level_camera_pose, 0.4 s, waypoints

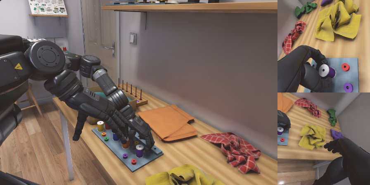R -90 289 405, 0 100 0, 99 0 13, 96, tips 15 -12 123, 21 106 124, 4 106 125, -13 107 122, -28 104 102. L 20 510 634, -1 100 0, -96 -1 30, 36, tips 15 -21 124, 23 -73 125, 6 -73 125, -10 -40 66, -22 -39 59. Base. Camera 559, 1 38 92, 100 -3 0
R477572351500600500599500513096t500500500i500500500m500500500r500500500l500500500 L505628408499600500404499530036t500500500i500500500m500500500r500500500l500500500 B500500500

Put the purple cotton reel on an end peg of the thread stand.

L505628408500600500404500530023t500494500i500508500m500508500
